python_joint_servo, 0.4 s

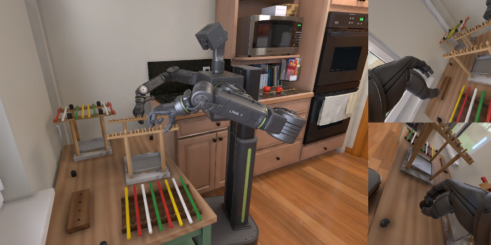R joints 103 65 -118 103 121 -46 -53, 479 -238 158, 0 -1 -100, 28 96 -1, 16, tips 13 24 104, 20 53 105, 6 53 106, -8 33 49, -18 32 44. L joints 113 112 -91 124 112 -54 -19, 391 391 350, 34 -18 -92, -81 44 -39, 37, tips 12 -15 104, 20 -64 106, 6 -64 105, -8 -34 56, -18 -32 50. Torso joints 700. Base. Camera 416 1066 614, -16 -92 -35, -98 17 -2
right.servo_j([1.796, 1.134, -2.061, 1.804, 2.117, -0.805, -0.919])
right.gripper.move(0.016)
right.move_thumb(0.013, 0.024, 0.104)
right.move_index(0.020, 0.053, 0.105)
right.move_middle(0.006, 0.053, 0.106)
right.move_ring(-0.008, 0.033, 0.049)
right.move_little(-0.018, 0.032, 0.044)
left.servo_j([1.979, 1.961, -1.587, 2.157, 1.951, -0.950, -0.333])
left.gripper.move(0.037)
left.move_thumb(0.012, -0.015, 0.104)
left.move_index(0.020, -0.064, 0.106)
left.move_middle(0.006, -0.064, 0.105)
left.move_ring(-0.008, -0.034, 0.056)
left.move_little(-0.018, -0.032, 0.050)
torso.move(0.700)
base.move(0.000, 0.000, 0.000)

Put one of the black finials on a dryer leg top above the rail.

right.servo_j([1.940, 0.852, -2.012, 1.760, 2.134, -0.805, -0.607])
right.gripper.move(0.002)
right.move_thumb(0.013, 0.036, 0.101)
right.move_index(0.019, 0.046, 0.103)
right.move_middle(0.005, 0.047, 0.103)
right.move_little(-0.018, 0.033, 0.044)
left.servo_j([1.981, 1.960, -1.581, 2.155, 1.954, -0.956, -0.330])
left.move_thumb(0.012, -0.014, 0.104)
left.move_index(0.020, -0.064, 0.105)
left.move_ring(-0.008, -0.034, 0.055)
left.move_little(-0.018, -0.032, 0.049)
torso.move(0.698)
